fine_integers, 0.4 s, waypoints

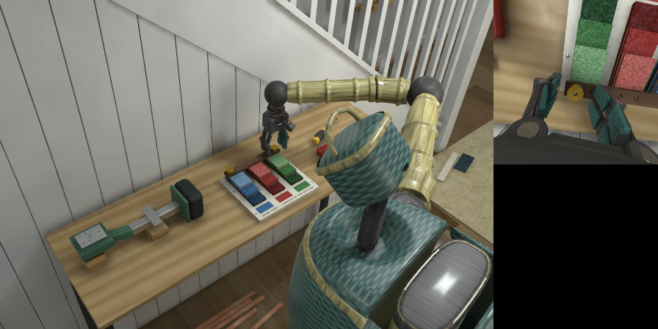R 670 -418 79, 0 0 -100, 29 96 0, 60. Camera -238 686 1289, 51 -53 -68, -72 -69 1
66960,-41782,7894,4600,31074,-26,5954

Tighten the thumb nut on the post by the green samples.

65879,-40032,13462,4607,31065,-24,5954
